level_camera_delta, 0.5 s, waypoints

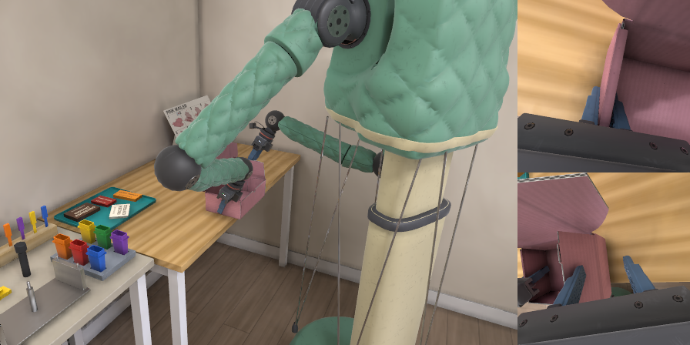R -11 663 1673, -47 88 -9, 31 26 91, 60. L -120 775 1428, -36 92 17, 43 0 90, 14. Base. Camera 798, 1 39 92, 100 -3 0

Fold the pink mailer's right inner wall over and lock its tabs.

R477536457497499501493 L499503501501500501499 B500500500
